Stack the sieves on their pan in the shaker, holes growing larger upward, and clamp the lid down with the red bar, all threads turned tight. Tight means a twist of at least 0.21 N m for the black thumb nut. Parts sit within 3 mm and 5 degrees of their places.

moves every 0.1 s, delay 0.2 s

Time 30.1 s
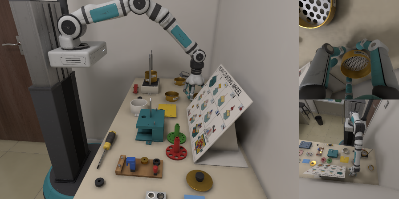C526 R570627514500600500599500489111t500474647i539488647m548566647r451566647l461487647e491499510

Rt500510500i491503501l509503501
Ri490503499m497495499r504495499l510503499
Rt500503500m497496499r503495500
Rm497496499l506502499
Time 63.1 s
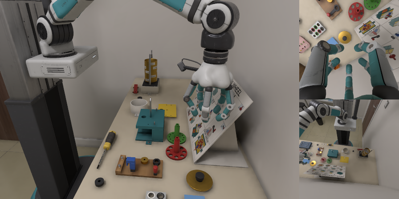C526 R545573366500600500599500490052t500466646i532490646m520528646r480527647l468490647e464479419

R500498503
hold
hold
hold
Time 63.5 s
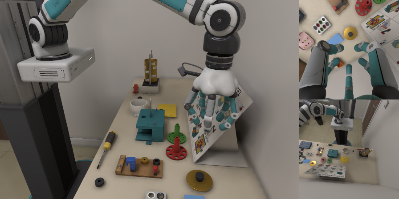C526 R545572361500600500599500490052t500466646i532490646m520528646r480527647l468490647e464479416

hold
hold
hold
hold
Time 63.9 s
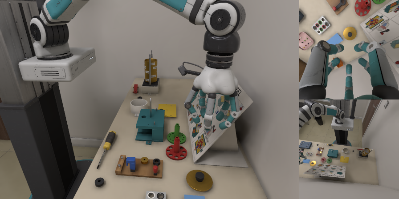C526 R545572360500600500599500490052t500466646i532490646m520528646r480527647l468490647e464479415

R499510502
R498523502
R498537503
R499545504
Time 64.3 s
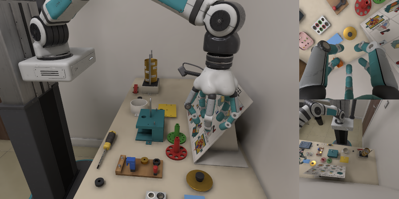C526 R545576361500600500599500490052t500466646i532490646m520528646r480527647l468490647e465481415

R498549505
R498546504
R498536503
R499524502
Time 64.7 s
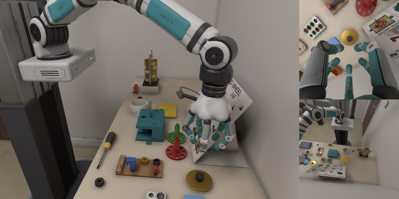C526 R544596362500600500599500490052t500466646i532490646m520528646r480527647l468490647e468490413

R499512502
hold
hold
hold
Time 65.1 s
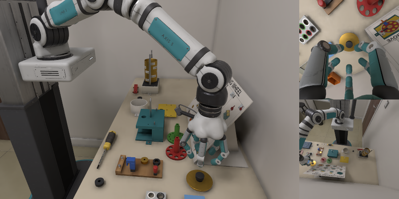C526 R544606363500600500599500490052t500466646i532490646m520528646r480527647l468490647e470493412

R499514500t500501500i499500500m499499500r502498499l502500500
R499530500t500504500i496501500m497496500r503497499l504501500
R499539500t500502499i497501499m498497499r503496498l504501499
R500538500t500512495i484505493m490486493r510485493l516506493
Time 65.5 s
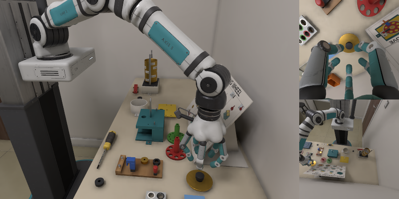C526 R544615363500600500599500490048t500468646i530490646m519526646r482526646l470490647e471497411

R499529500t500502500i499500500m499499500r501499500l501501500
R499518500t500504499i494502498m496495498r503496498l506502498
R499508501t500509496i487504494m492489494r508490494l514504494
Rt500498502i503499502m502502502r498502502l498499502
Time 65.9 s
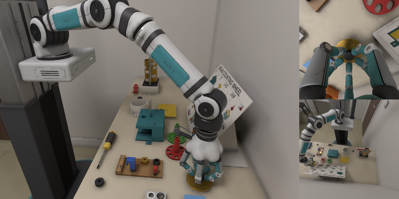C526 R544626363500600500599500490035t500473645i524492644m515521644r486520644l476493644e473507410

Rt500495503i507498504m505506504r495506504l492497504
R499498500t500491504i510497505m507509505r493510505l489497504
Rt500496501i506499502m504505502r496506502l493498502
Rt500499500i502500500m501502500l498499500
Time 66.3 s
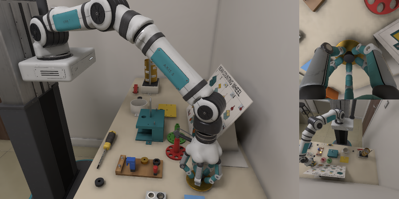C526 R544627363500600500599500490042t500470647i528491647m517523647r483523646l473491647e473507410

Rt500504500i496502500m497496500r503497500l505501500
Rt500508500i492502500m495493500r505493500l508503500
Rt500511500i489503500m494491500r507491500l510504500
Rt500506498i492502497m495493497r505493497l508503497
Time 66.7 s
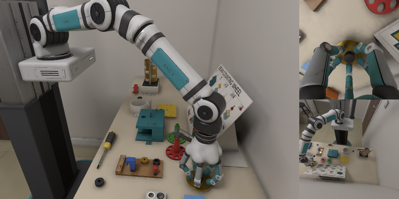C526 R544627363500600500599500490038t500473647i526492647m516521647r484522647l475492647e473507410

Rt500501500i499500500m499499500r500499500l501500500
Ri499500500m499500500r500499500l501500500
Rt500508497i489504495m493491495r506491495l511504495
Rt500517491i477508486m486481486r514481486l523507486
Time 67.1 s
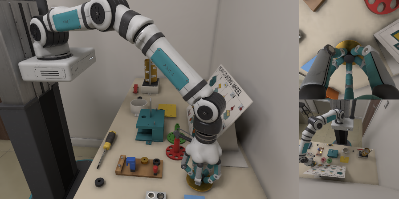C526 R544627363500600500599500490027t500478646i521493647m513517647r487517646l480493647e473507410

Rt500522487i471510479m482475479r518476480l529509479
Rt500519489i473509482m484477482r516478483l526508482
Ri474508483m485478483r515479484l525508483
Rt500518490m485479484
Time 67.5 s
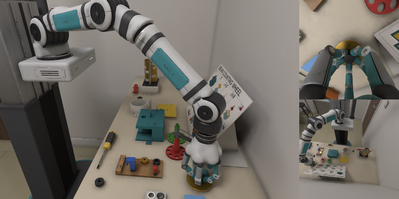C526 R544627363500600500599500490021t500481645i518494645m511515645r489515645l482494645e473507410

Ri475508484r515480485l525508484
Rt500517490r514480485l524508484
Ri476508484m485480484
Rm485480485r514481486l524507485
R499492501i476508485l523507485
R499481501
R499466502
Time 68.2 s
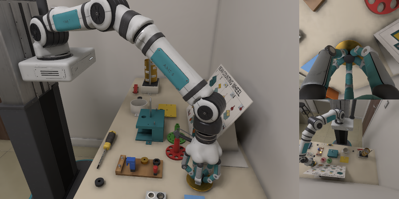C526 R544625363500600500599500490021t500481645i518494646m511515646r489515645l482494645e473506410

R498454506t500516491i477508485m486481485r513481486
R497448512
R495448519m486481486r513482487l522507486
R494451526
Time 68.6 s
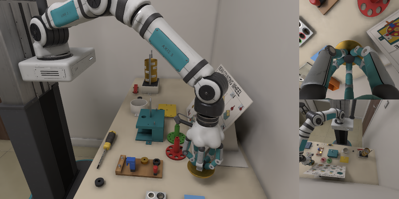C526 R544608365501600500599499490021t500481646i518494646m511515646r489515645l482494645e470492413

R493454533i478507486
R492459539t500515491
R492464543
R491468546
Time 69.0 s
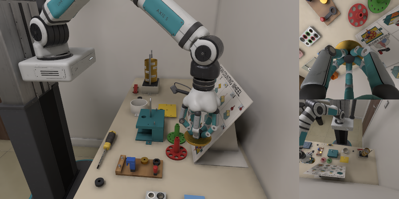C526 R541588379501600499599499490021t500481646i518494646m511515646r489515645l482494645e464473423

R490471548
R490474550
R490478551
R490480551
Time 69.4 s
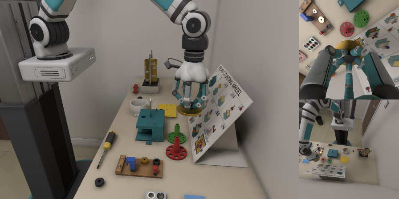C526 R537575400501600499599499490021t500481645i518494646m511515646r489515645l482494645e456459435

R490482552
R489484553
R489485553
R489486553
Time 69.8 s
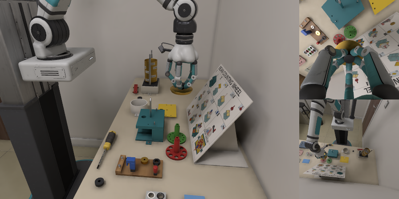C526 R532567427501600499599499490021t500481645i518494646m511515646r489515645l482494645e448451446

R489488553
R489489553t500516491i477508485
R489490554
R489491554
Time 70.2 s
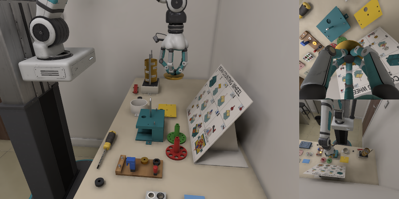C526 R528562448501600499599499490021t500481645i518494646m511515646r489515645l482494645e441446455

R489492553
R488493553
R489493554
R489494554
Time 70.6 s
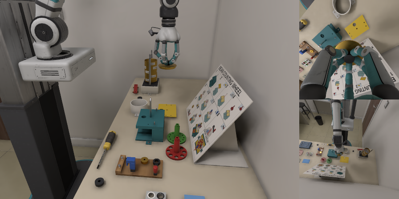C526 R523559472500600499599499490021t500481645i518494646m511515646r489515645l482494645e436443462

R489495553
R489495553
R489496554
R489497554
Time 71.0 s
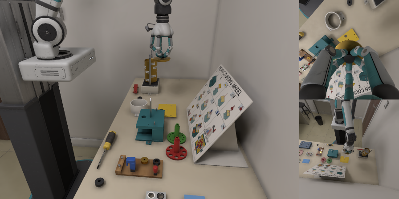C526 R518557500500600499599499490021t500481645i518494646m511515646r489515645l482494645e434443469

R489497553
R489497553
R488498554
R488499554
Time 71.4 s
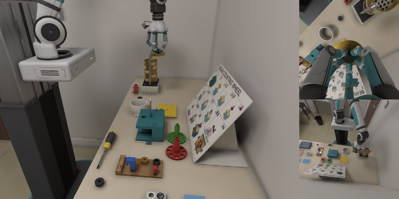C526 R514556522500600499599500490021t500481645i518494646m511515646r489515645l482494645e435445478

R489499554
R489499553
R489500551
R490500544
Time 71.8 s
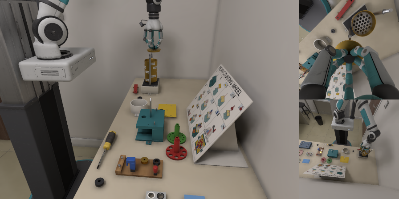C526 R509556546500600499599500490021t500481645i518494646m511515646r489515645l482494645e437450488

R492500533
R495499519
R498499507
hold
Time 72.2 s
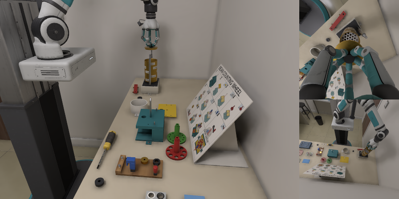C526 R506557562500600499599500490021t500481645i518494646m511515646r489515645l482494645e439454496

hold
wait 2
R498498498
R498498497
hold
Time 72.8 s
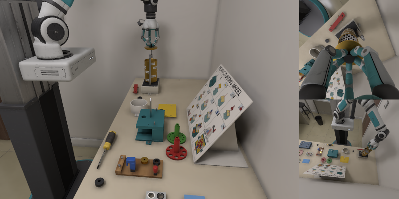C526 R506557562500600500599500490021t500481645i518494646m511515646r489515645l482494645e439454496

hold
hold
R499513498
R498527497500501500500
R498534498
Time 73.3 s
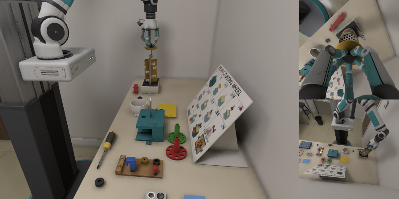C526 R505559562500600500599500490021t500481645i518494646m511515646r489515645l482494645e439454496

R499533499
R499525498
R499515498
R499509499
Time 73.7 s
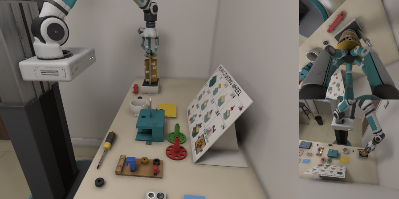C526 R505574561500600499599500489021t500481645i518494646m511515646r489515645l482494645e443458500

R498507499
R499503499
hold
R499499499
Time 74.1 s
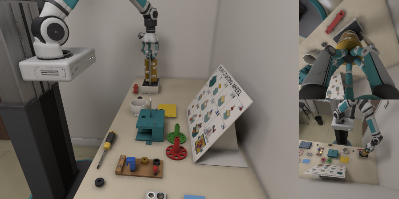C526 R505577561500600500599500489021t500481645i518494646m511515646r489515645l482494645e444460500

hold
Rt500499498i496501496m498497497r502498497l503501497
Rt500493498i505498500m503504500r497504500l495498500
Rt500492498i512496505l488496505
Rt500492498i512497504m503505499r497505499l488496504
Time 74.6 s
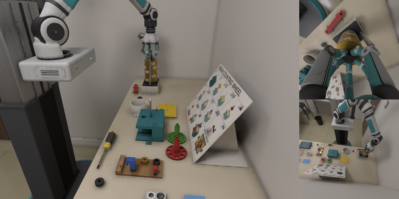C526 R505577561500600500599500489027t500477644i520493645m512517645r488517645l480493645e444460500

Rt500494501i512496504m503505499r497505499l488496504
Rt500498503i513496503m504506501r496506501l487496503
Ri513496503m506508502r494508503l487496503
Ri513496503m507508503r493509503l487496503
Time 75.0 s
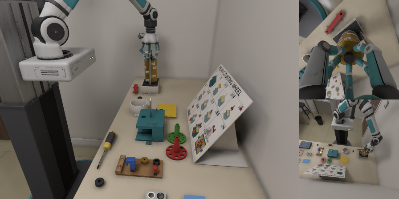C526 R505577561500600500599500489041t500471645i534489650m516523645r484522645l465489651e444460500

Ri513496502m506508502r494508502l487496502
Rt500501500i513496501m506508501r495507501l487496501
Ri513496500m505507500r495507500l487496500
Ri513496500m505507500r494508500l487496500
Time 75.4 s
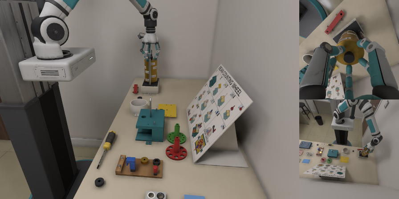C526 R505577561500600500599500489055t500472646i548484653m523532647r477531647l451484653e444460501

Ri513496499m506508500r494508500l487496499
R499497499i513496498m506508500r494508500l487496498
R499487499i513496498m506508500r494508500l487496498
R498475499i513496498m506508500r494508500l487496498
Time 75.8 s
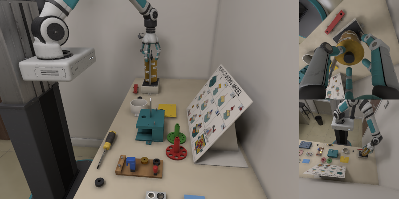C526 R505577561500600500599500489068t500472646i561480652m529539647r471539647l437480652e444460500

R497463499i513496497m506508499r494508499l487496497
R495457499500499499500i513496496l487496496
R487462498500498498500i513496495l487496495
R476474496500498498500i513496495l487496495
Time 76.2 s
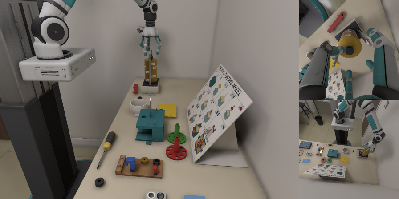C526 R505562561501600500599499489082t500472646i576475649m535548647r465548647l422475649e439454496

R464491495500497498500i512496494l488496494
R457506494500496497500t500499500i512496494l488496494
R456521494500496496500i512496493l490496494
R459532495500496496500i510496494l490496493
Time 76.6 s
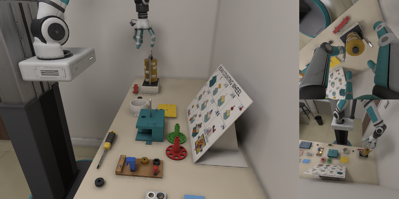C526 R488559559506600500600494495085t500472646i593470642m536550646r464550646l406470642e429447491

R466541496499496496500i508497495l492497494
R473546496499496496500l495498496
R482550497500496497500i503499498
R490552497500497498500
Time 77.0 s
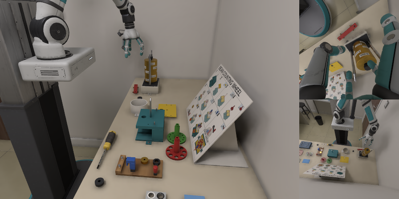C526 R475575558512599500599488500085t500471646i601467637m536550646r464550646l398467636e425447493

R495552498500498499500
R498548499i501500500
R500538499
R500526499
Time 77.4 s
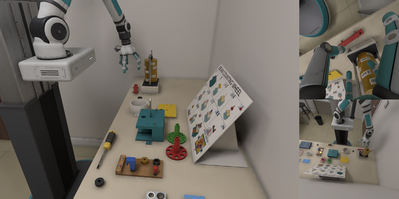C526 R473601557514599500599486504085t500471646i603466636m536550646r464550646l397466636e431455505

R499512499
hold
hold
Rt500508501
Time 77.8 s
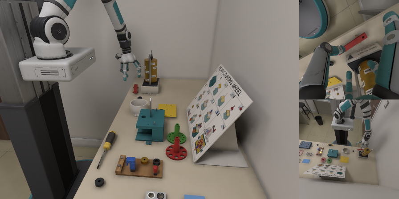C526 R473606558514599500599486504085t500471646i603467636m536550646r464550646l397466636e433459509

Rt500509501
Rt500509500
Rt500509500
Rt500509499
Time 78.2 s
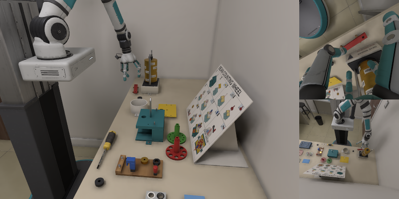C526 R473606558514599500599486504079t500480647i603467636m536550646r464550646l397466636e433459509

Rt500510498
Rt500512496
Rt500511496
Rt500508497
